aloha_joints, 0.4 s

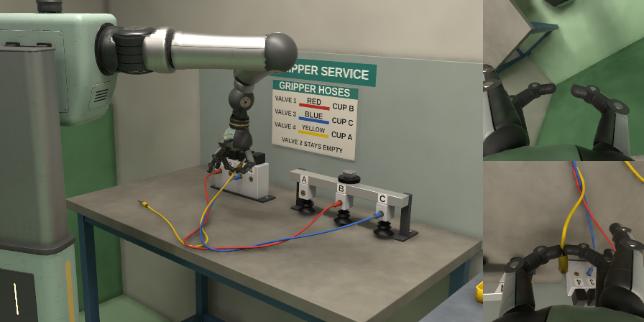R joints 98 84 -115 123 -68 -6 47, 381 -389 154, 7 10 -99, 17 98 11, 0, tips 0 -11 128, 23 77 145, 0 7 131, -23 77 145. L joints 97 88 -98 128 -82 0 64, 382 400 232, 9 -9 -99, -40 91 -12, 21, tips 0 20 129, 23 -101 130, 0 -19 131, -23 -103 129. Torso joints 876. Base. Camera -1258 -938 645, 92 30 -25, 31 -95 0
[1.702, 1.534, -1.704, 2.229, -1.436, 0.006, 1.111, 0.17, 0.000, 0.020, 0.129, 0.023, -0.101, 0.130, 0.000, -0.019, 0.131, -0.023, -0.103, 0.129, 1.716, 1.465, -2.010, 2.149, -1.194, -0.106, 0.820, 0.00, 0.000, -0.011, 0.128, 0.023, 0.077, 0.145, 0.000, 0.007, 0.131, -0.023, 0.077, 0.145, 0.876, 0.000, 0.000, 0.000]

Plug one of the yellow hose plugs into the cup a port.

[1.701, 1.532, -1.705, 2.227, -1.436, 0.005, 1.111, 0.17, 0.000, 0.020, 0.129, 0.023, -0.103, 0.129, 0.000, -0.018, 0.131, -0.023, -0.102, 0.129, 1.611, 1.576, -2.031, 1.928, -1.064, -0.079, 0.667, 0.00, 0.000, 0.000, 0.121, 0.023, 0.078, 0.145, 0.000, -0.012, 0.117, -0.023, 0.077, 0.145, 0.876, 0.000, 0.000, 0.000]
